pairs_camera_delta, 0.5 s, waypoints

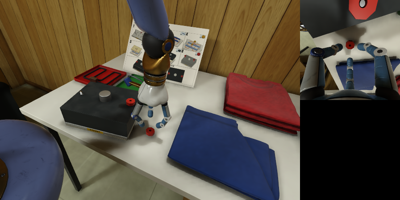R 2 67 498, -7 80 60, 87 -25 43, 44, tips 0 -30 146, 26 15 147, -26 15 147. Camera 416, 7 -80 -60

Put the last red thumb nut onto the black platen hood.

position x=-1 y=+19 z=+13 rotation rx=+1.3 ry=-17.3 rz=-13.2 grip=+1 thumb thumb_x=+0 thumb_y=-1 thumb_z=+0 index index_x=+0 index_y=+0 index_z=+0 middle middle_x=+0 middle_y=+0 middle_z=+0
